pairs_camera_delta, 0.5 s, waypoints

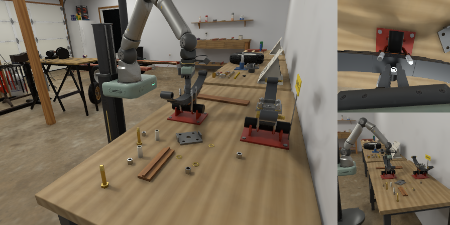R 94 -105 1006, 3 93 37, -25 37 -90, 12. Base. Camera 1216, -3 -93 -37

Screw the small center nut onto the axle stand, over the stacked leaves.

position x=+0 y=-1 z=+0 rotation rx=+0.0 ry=-0.3 rz=-0.1 grip=+11 | base forward=+0 left=+0 turn_left=+0.0
